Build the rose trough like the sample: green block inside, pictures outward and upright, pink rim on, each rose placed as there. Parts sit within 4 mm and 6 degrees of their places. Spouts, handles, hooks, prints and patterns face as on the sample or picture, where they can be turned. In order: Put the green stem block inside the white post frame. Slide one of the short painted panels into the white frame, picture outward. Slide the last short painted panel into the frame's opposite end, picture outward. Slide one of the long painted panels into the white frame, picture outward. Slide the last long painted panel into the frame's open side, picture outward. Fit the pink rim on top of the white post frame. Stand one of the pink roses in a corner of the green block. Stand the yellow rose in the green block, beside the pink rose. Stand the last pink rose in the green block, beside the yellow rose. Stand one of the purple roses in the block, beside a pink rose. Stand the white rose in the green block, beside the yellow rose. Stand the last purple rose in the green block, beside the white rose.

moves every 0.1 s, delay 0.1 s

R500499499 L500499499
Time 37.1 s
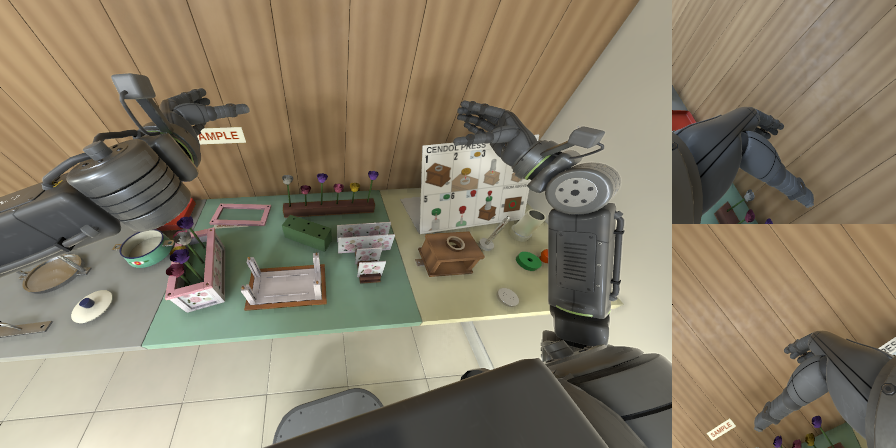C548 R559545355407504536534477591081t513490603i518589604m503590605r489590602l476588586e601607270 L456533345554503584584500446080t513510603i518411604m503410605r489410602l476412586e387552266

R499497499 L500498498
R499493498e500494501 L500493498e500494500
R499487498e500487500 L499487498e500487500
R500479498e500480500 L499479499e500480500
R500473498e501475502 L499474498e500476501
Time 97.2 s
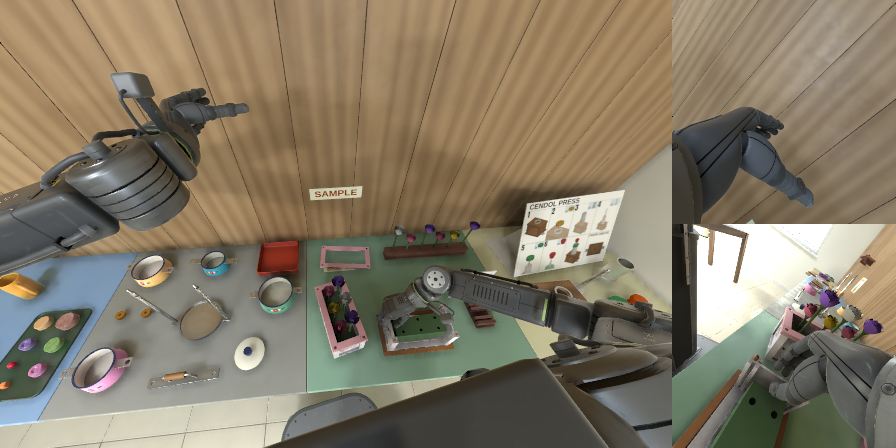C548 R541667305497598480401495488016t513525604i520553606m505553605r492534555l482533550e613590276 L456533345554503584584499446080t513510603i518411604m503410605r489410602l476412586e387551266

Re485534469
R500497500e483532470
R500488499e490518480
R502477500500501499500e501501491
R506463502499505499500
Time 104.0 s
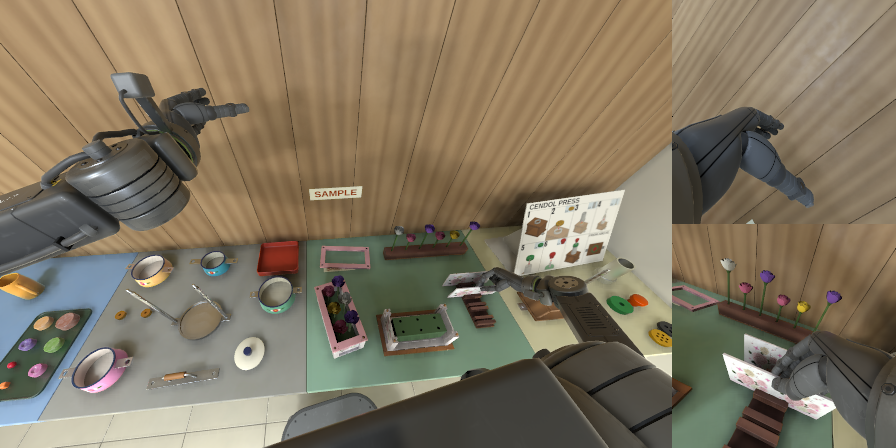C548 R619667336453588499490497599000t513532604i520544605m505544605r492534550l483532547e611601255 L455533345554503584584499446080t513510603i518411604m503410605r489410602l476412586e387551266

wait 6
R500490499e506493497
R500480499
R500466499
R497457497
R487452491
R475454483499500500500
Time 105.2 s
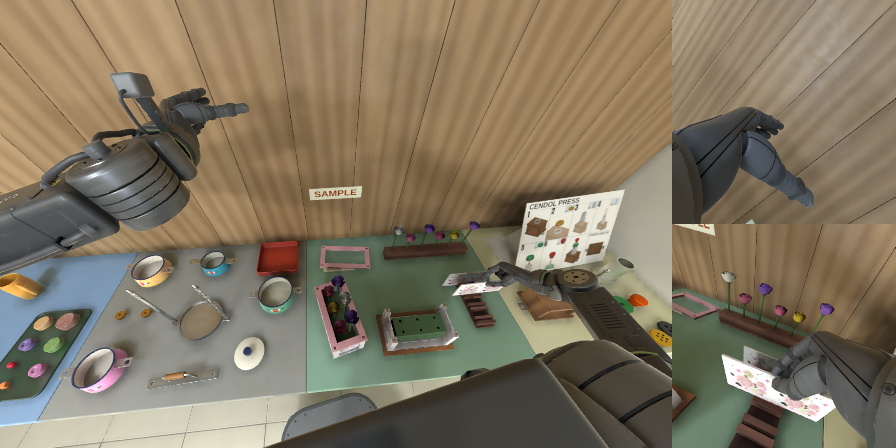C548 R619658336453588499491497599000t513532604i520544605m505544605r492534550l483532547e615595250 L455533345554503584584500446080t513510603i518411604m503410605r489410602l476412586e386551266

R463460475
R455467469498499500500
R450473466498499501500e490499457
R449477464498499501500e479515458
R448482464498500501500e471523459
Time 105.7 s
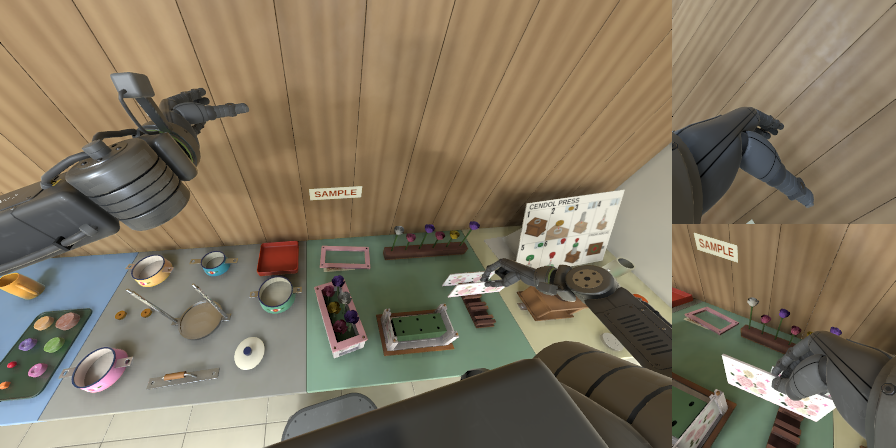C548 R603641326454589496490499600000t513532604i520544605m505544605r492534550l483532547e618587233 L455533345554503584584500446080t513510603i518411604m503410605r489410602l476412586e387551266

R447485463497500500500e468524462
R446489463e468518465
R447493463498500500500e463520466
R448498465498500501500e464515469
R452504467498500501500e468510472
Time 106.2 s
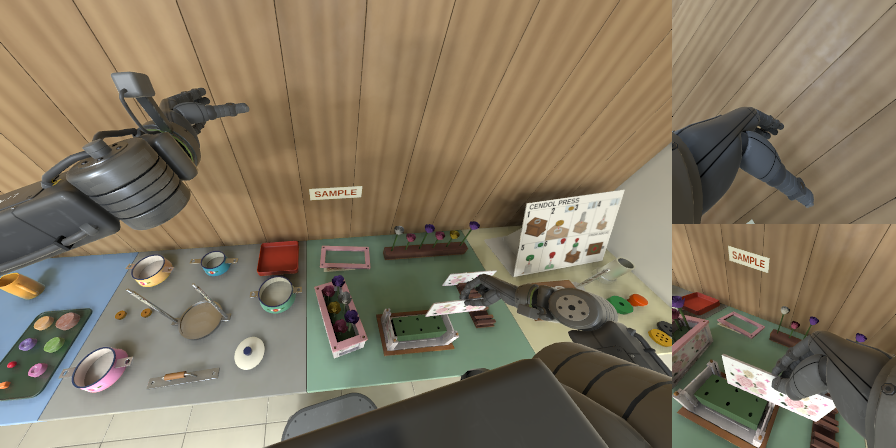C548 R580635310455589494490502600000t513532604i520544605m505544605r492534550l483532547e604596215 L455533346554503584584499446080t513510603i518411604m503410605r489410602l476412586e387551267

R461512473e474505477
R472518480
R484519488499499501500
R493516494
R498510498
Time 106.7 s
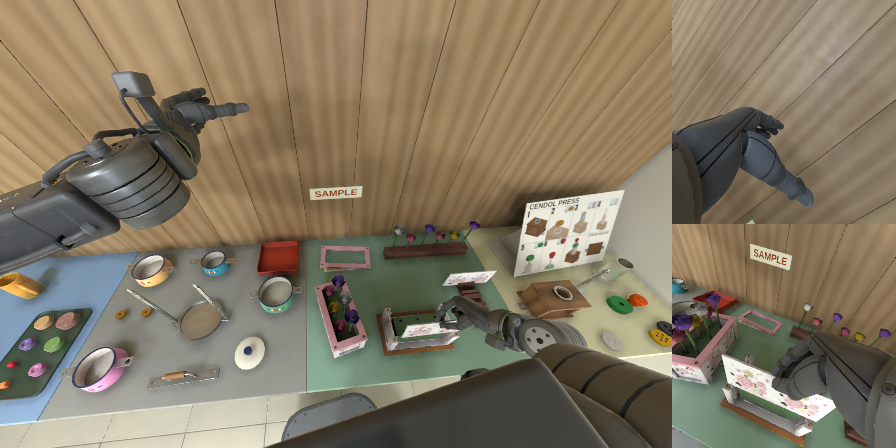C548 R565640299454589492490504599000t513532604i520544605m505544605r492534550l483532547e593599205 L455533346554503584584499446080t513510603i518411604m503410605r489410602l476412586e387551267

R500505499
hold
hold
hold
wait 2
R500502499502502500500
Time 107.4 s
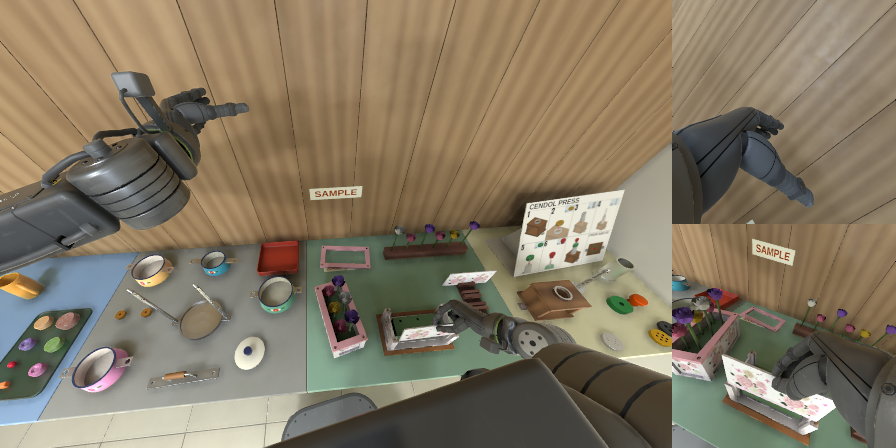C548 R564643298454588491490504599000t513532604i520544605m505544605r492534550l483532547e592599205 L455533346554503584584499446080t513510603i518411604m503410605r489410602l476412586e387551267

R500506499505503500500
R500509499505503500500
R500511498504502500500
R500511498
R500509499502500500500
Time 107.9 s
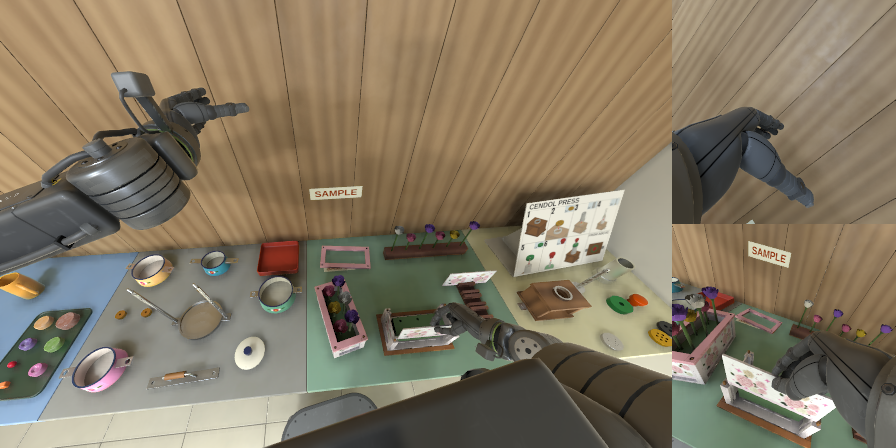C548 R564646299453588498493499600000t513532604i520544605m505544605r492534550l483532547e589600203 L455533346554503584584499446080t513510603i518411604m503410605r489410602l476412586e387551267

R500506500
R500503499
hold
hold
hold
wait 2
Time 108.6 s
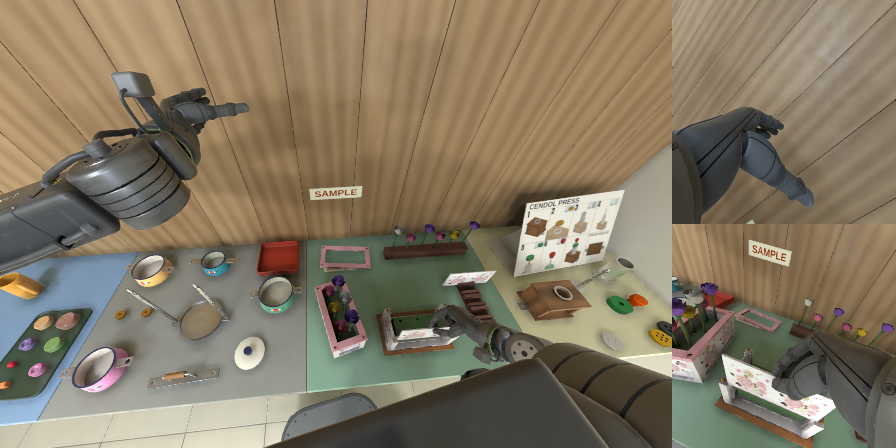C548 R564648299453589499493498600000t513532604i520544605m505544605r492534550l483532547e588601203 L455533346554503584584499446080t513510603i518411604m503410605r489410602l476412586e387551267

R500509499
R500519499
R500528499500500501500
R500532499
R500532499
R500528498
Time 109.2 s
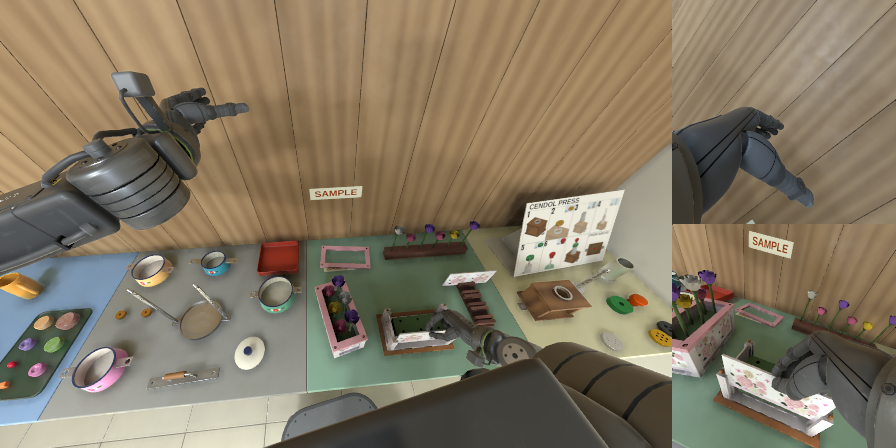C548 R564657299453588499493498600000t513532604i520544605m505544605r492534550l483532547e587603204 L455533346554503584584499446080t513510603i518411604m503410605r489410602l476412586e387551267

R500521498
R500514498
R500508499
hold
hold
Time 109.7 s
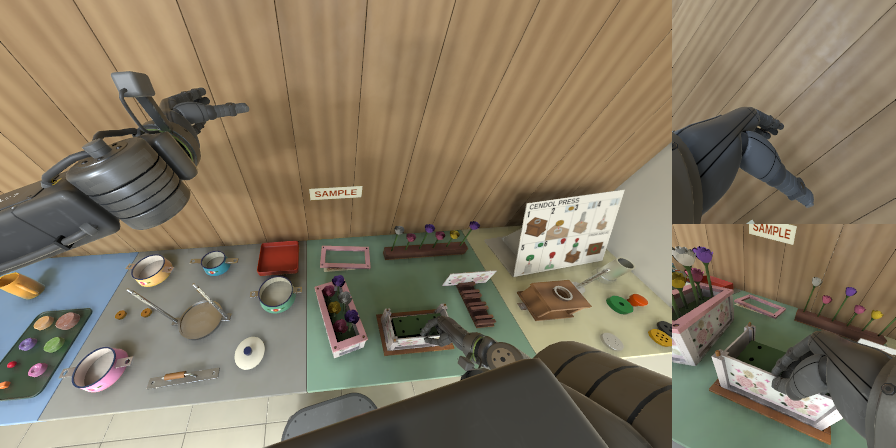C548 R564666298453588499493498600000t513532604i520544605m505544605r492534550l483532547e586605206 L455533346554503584584499446080t513510603i518411604m503410605r489410602l476412586e387551267

hold
Rt501505499i499497499m500497499
Rt500502500i500499500m500499500
Rt500499500i500501500m500501500
Ri500501500m500501500
Rt500498500i500502500m500502500
Rt500498500i500503500m500503500
Rt500495500i500507500m500507500r500500501l500500501
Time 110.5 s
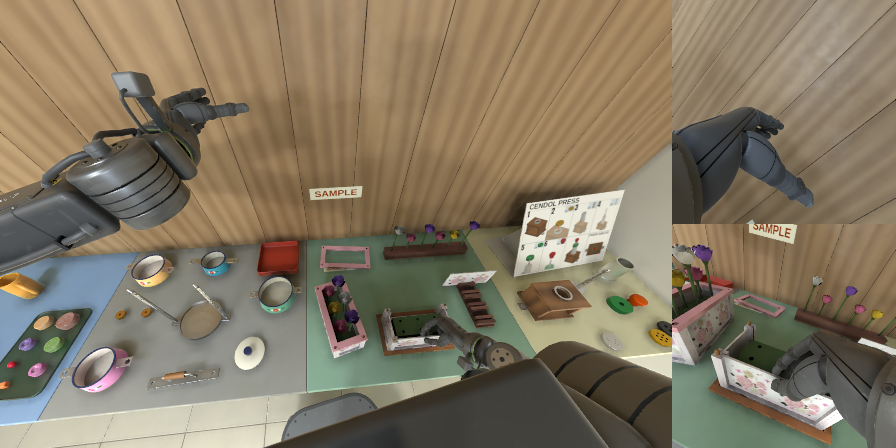C548 R564667298453588499493498600005t512529604i520546605m505547606r492534550l483532547e586605206 L455533346554503584584499446080t513510603i518411604m503410605r489410602l476412586e387551267

Rt500497500r500500503
Rr500500503l500500501
Ri500502500r500500503l500500501
Rr500500503l500500501
Rt500499500
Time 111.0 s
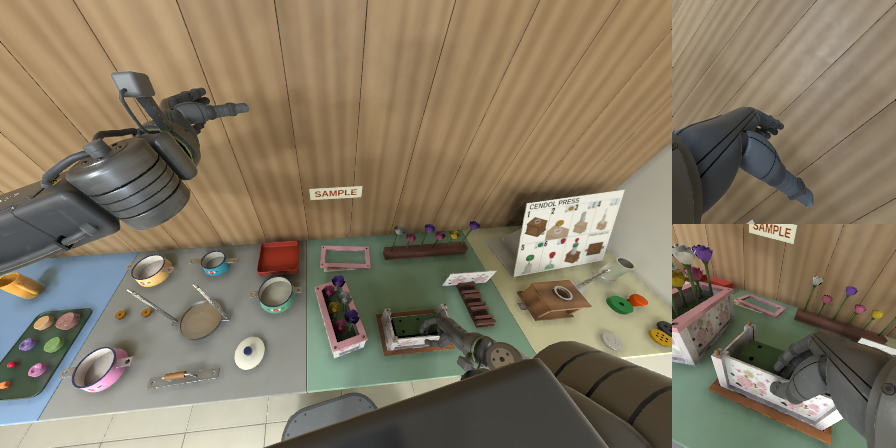C548 R564667298453588499493498600014t512526604i520553605m505553606r492533553l483532548e586605206 L455533346554503584584499446080t513510603i518411604m503410605r489410602l476412586e387551267

Rl500500501
hold
hold
Rl500501501
R501494499i500501500m500501499
R501485499e500497497
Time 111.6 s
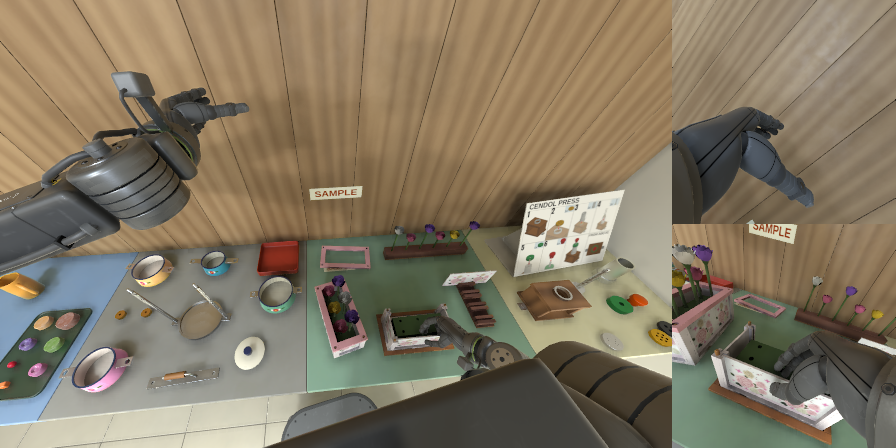C548 R564667299453588499493498600015t512525604i520553605m505553606r492534555l482532550e586605206 L455533346554503584584499446080t513510603i518411604m503410605r489410602l476412586e387551267

R504475502500499499500m500501500e503495498
R510466509500499497500
R519465518500499492500
R530470529500500486500
R537477536500500481500
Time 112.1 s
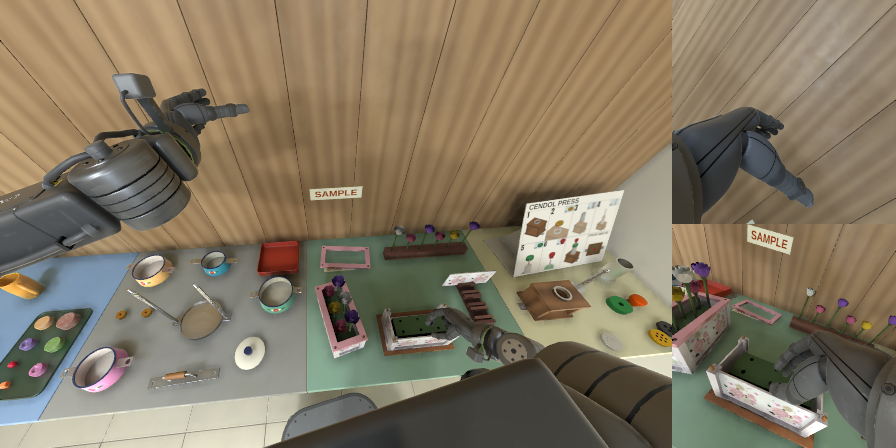C548 R567656302456590498492498600016t512525604i520554605m505554605r492534555l482533550e589604207 L455533346554503584584499446080t513510603i518411604m503410605r489410602l476412586e387552267

R541483541500499479500
R542488542501499478500
R543492542501499478500
R543495541501499478500
R543498541500500478500
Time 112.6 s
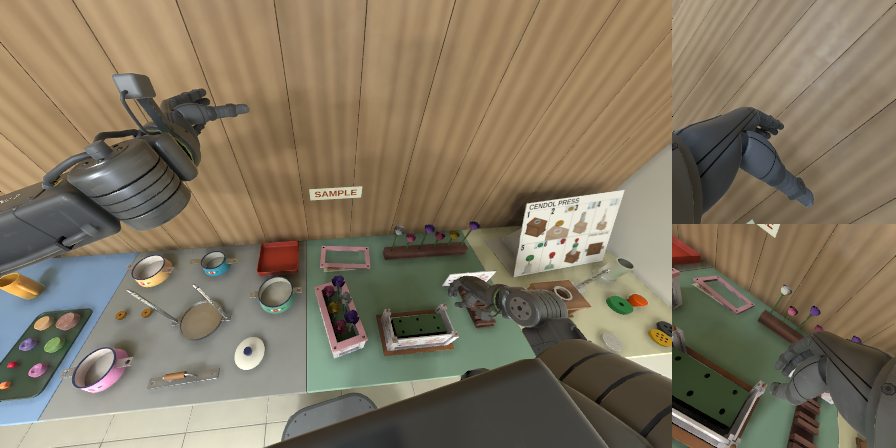C548 R586649320486599498490501600016t512526604i520554605m505554605r492534555l482533550e600606223 L455533346554503584584499446080t513510603i518411604m503410605r489410602l476412586e387551266

R542501541501500478500
R542505542501499478500
R541509540501499479500
R538514537501499480500
R532519529501499484500
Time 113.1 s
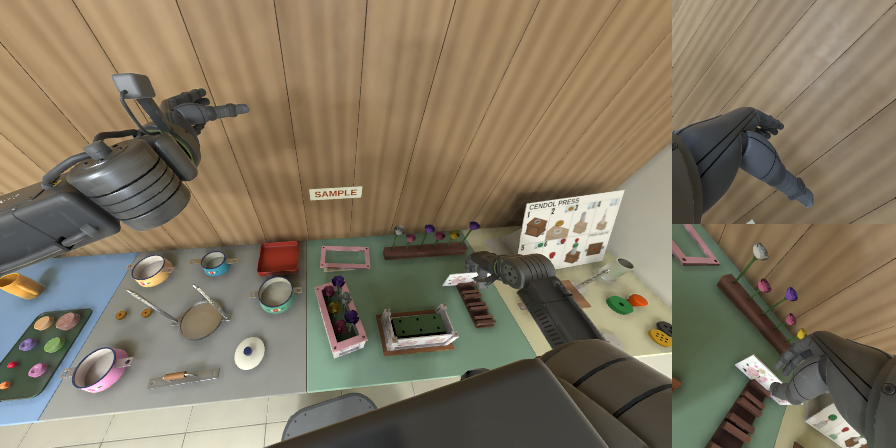C548 R606650339519598499490503599016t512526604i520554605m505554605r492534555l482533550e607605242 L455533345554503584584499446080t513510603i518411604m503410605r489410602l476412586e387551266

R523523521501499489500
R514523511
R506520504
R501514500500500499500
hold
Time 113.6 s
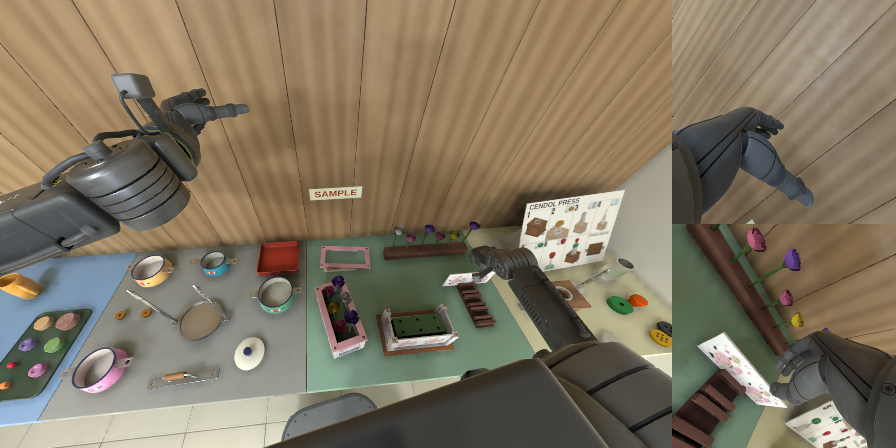C548 R617659349534594500490504599016t512526604i520554605m505554605r492534555l482533550e606606252 L456533345554503584584499446080t513510603i518411604m503410605r489410602l476412586e387551266

hold
R499500499
R499500499
hold
hold
